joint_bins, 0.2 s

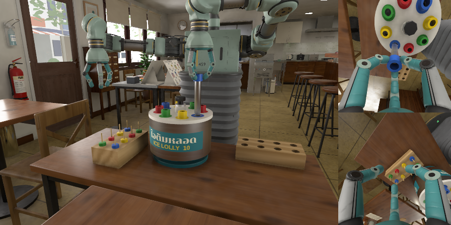R joints 101 71 -88 101 -128 125 68, 439 -439 1008, 0 1 -100, -16 99 1, 56, tips 0 -36 147, 31 18 147, -31 18 147. L joints 114 11 -101 88 -98 102 -102, 482 -9 1054, 0 0 -100, -82 -58 0, 26, tips 0 21 146, 19 -10 145, -17 -10 145. Torso joints 341. Base. Camera 1276 108 1129, -93 -26 -25, -27 96 -1

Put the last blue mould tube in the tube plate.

128 128 128 128 128 128 128 101 128 128 128 128 128 128 128 128 128 121 129 126 133 124 121 135 19 128 128 128 128 128 128 128 128 128 128 128 128 128
